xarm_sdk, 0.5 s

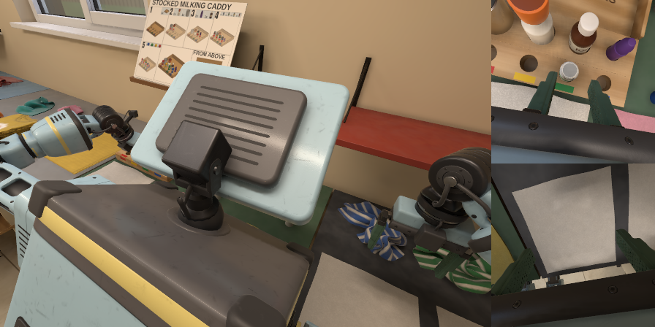R 373 -327 204, 0 0 -100, 0 -100 0, 110. L 449 538 104, 51 3 -86, 6 -100 0, 43. Base. Camera -35 -173 607, 72 39 -57, 50 -86 5
right.set_servo_cartesian([372.7, -327.3, 203.8, 180.0, 0.0, 0.0])
right.set_gripper_position(850)
left.set_servo_cartesian([449.2, 538.4, 104.4, 180.0, -30.9, 3.3])
left.set_gripper_position(331)
base.move(0.0, 0.0, 0.0)

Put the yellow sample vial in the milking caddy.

right.set_servo_cartesian([372.9, -327.4, 203.6, 180.0, 0.0, 0.0])
left.set_servo_cartesian([484.8, 441.6, 120.0, 179.9, -34.9, 1.3])
left.set_gripper_position(366)
